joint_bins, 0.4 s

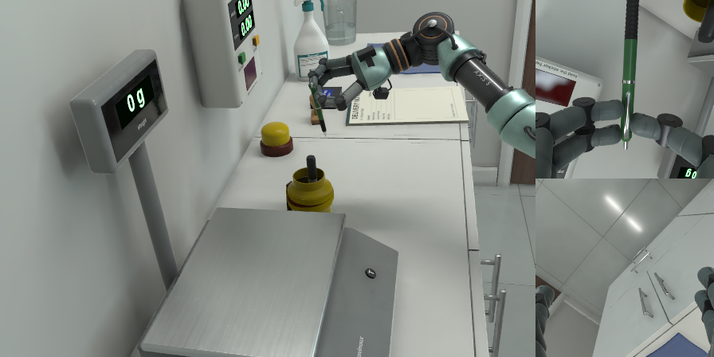R joints 57 0 58 0 -116 -90, 657 -237 204, 0 0 -100, 0 100 0, 126, tips 0 -75 146, 12 74 147, -12 74 147. L joints 19 25 96 -35 -75 -15, 601 567 238, 46 83 -32, -88 38 -28, 5, tips 0 13 129, 12 -9 130, -12 -9 130. Torso joints 808. Camera -214 1089 653, 77 -38 -52, -51 -85 -12

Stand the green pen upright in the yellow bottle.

128 128 127 128 128 128 255 128 128 128 128 128 128 128 128 128 101 163 123 127 161 117 0 128 128 128 128 128 128 128 128 128 128
